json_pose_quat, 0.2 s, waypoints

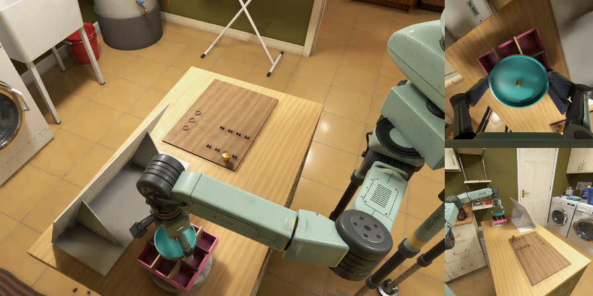R 797 13 136, 0 0 -100, 31 -95 0, 108. Base. Camera 792 363 861, -19 -62 -76, -96 29 0
{"arm": {"position": [0.797, 0.013, 0.136], "rotation": [0.001, 0.987, 0.159, 0.001], "gripper": 0.108}, "base": [0.000, 0.000, 0.000]}

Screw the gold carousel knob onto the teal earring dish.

{"arm": {"position": [0.797, 0.013, 0.148]}}
